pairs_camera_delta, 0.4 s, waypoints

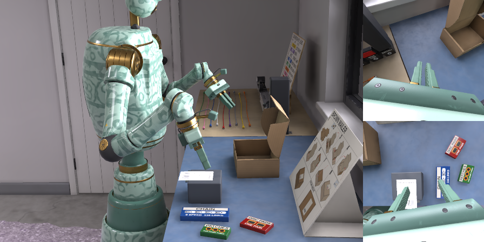R 74 126 1504, 40 87 28, 8 27 -96, 74. L 223 -70 2119, 63 76 -15, -63 39 -67, 10. Base. Camera 702, -4 -96 -28

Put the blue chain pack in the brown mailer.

R: position x=-9 y=+2 z=-11 rotation rx=-0.2 ry=-0.7 rz=+0.6 grip=+3 | L: position x=+0 y=+0 z=+0 rotation rx=+0.0 ry=-0.1 rz=+0.0 | base forward=+0 left=+0 turn_left=+0.0
